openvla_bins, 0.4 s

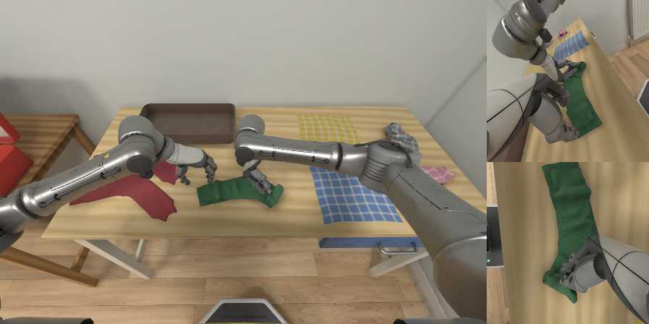R 80 99 712, 60 77 20, -51 18 84, 0, tips 17 40 135, 25 53 136, 6 54 136, -11 51 132. L -144 57 655, -1 64 77, -96 22 -19, 52, tips 13 -17 134, 25 -85 136, 7 -85 135, -12 -85 131. Base. Head 0 50. Camera 1467, 0 -64 -77

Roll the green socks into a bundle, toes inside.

125 128 131 128 128 128 0 128 128 128 128 128 128 128 128 128 128 128 128 128 128 128 128 128 128 127 128 128 128 128 128 128 128 128 128 128 128 128 128 128 128 128 128
